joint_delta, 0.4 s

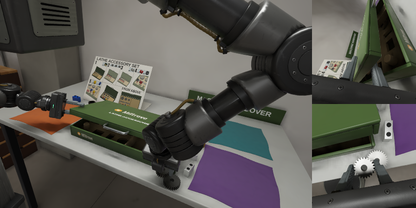R joints -1 71 -98 122 46 -47 67, 158 -416 57, 37 -6 -93, -16 -99 0, 47. L joints -11 15 -21 94 -47 5 -79, 336 13 110, 35 -92 -18, -25 9 -96, 33. Torso joints 944. Base. Camera -266 -445 491, 89 16 -42, 22 -97 10

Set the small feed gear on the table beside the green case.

R501405512501570426404494 L500499499498500501499500 T502
